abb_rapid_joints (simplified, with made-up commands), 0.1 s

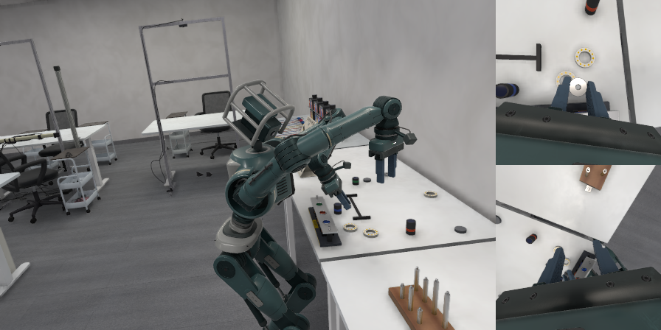R joints 137 31 -117 65 -54 106 65, 499 -245 328, 1 1 -100, -57 -82 -1, 49. L joints 119 8 -102 120 -96 82 115, 373 -21 121, 51 3 -86, 5 -100 0, 27. Torso joints 319. Base. Camera 439 -1316 747, -31 89 -32, 95 29 -11
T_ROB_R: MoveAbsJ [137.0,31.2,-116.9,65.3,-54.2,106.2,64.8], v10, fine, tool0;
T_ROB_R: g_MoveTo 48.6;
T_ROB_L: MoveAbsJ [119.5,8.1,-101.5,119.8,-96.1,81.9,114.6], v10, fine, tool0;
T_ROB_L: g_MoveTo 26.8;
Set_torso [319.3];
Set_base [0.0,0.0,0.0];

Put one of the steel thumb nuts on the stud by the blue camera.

T_ROB_R: MoveAbsJ [137.0,31.3,-116.9,65.5,-54.2,106.1,64.8], v10, fine, tool0;
T_ROB_L: MoveAbsJ [119.2,-0.9,-98.8,116.1,-95.0,82.8,117.1], v400, fine, tool0;
T_ROB_L: g_MoveTo 0.0;
